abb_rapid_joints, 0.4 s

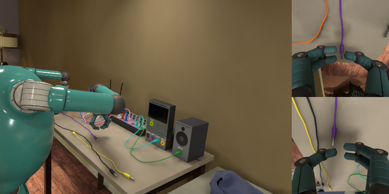R joints 84 28 -69 93 79 -100 79, 422 -20 64, 0 -13 -99, 100 2 0, 14, tips 0 -16 130, 12 15 131, -12 15 130. L joints 41 85 -36 87 83 -87 15, 419 541 61, -1 10 -100, -100 -5 0, 14, tips 0 16 129, 12 -15 130, -12 -15 130. Torso joints 484. Base. Camera -207 -1089 554, 66 72 -22, 75 -65 9
T_ROB_R: MoveAbsJ [84.0,28.4,-68.6,93.4,78.9,-99.6,79.3], vmax, fine, tool0;
T_ROB_R: g_MoveTo 13.5;
T_ROB_R: Set_thumb [0.0,-15.6,129.6];
T_ROB_R: Set_index [11.5,14.6,130.7];
T_ROB_R: Set_middle [-11.5,15.4,130.5];
T_ROB_L: MoveAbsJ [40.5,85.3,-35.8,87.2,83.2,-86.6,14.7], vmax, fine, tool0;
T_ROB_L: g_MoveTo 14.0;
T_ROB_L: Set_thumb [0.0,16.3,129.3];
T_ROB_L: Set_index [11.5,-15.1,130.4];
T_ROB_L: Set_middle [-11.5,-14.6,130.3];
Set_torso [484.2];
Set_base [0.0,0.0,0.0];

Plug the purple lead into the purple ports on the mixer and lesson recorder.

T_ROB_R: MoveAbsJ [82.2,25.4,-69.7,92.3,77.0,-98.3,84.7], vmax, fine, tool0;
T_ROB_R: g_MoveTo 13.6;
T_ROB_R: Set_thumb [0.0,-15.3,129.5];
T_ROB_R: Set_index [11.5,15.4,130.8];
T_ROB_R: Set_middle [-11.5,16.0,130.8];
T_ROB_L: MoveAbsJ [39.2,84.8,-37.1,83.3,81.1,-85.3,9.7], vmax, fine, tool0;
T_ROB_L: Set_thumb [0.0,16.5,129.4];
T_ROB_L: Set_index [11.5,-14.8,130.3];
T_ROB_L: Set_middle [-11.5,-14.5,130.3];
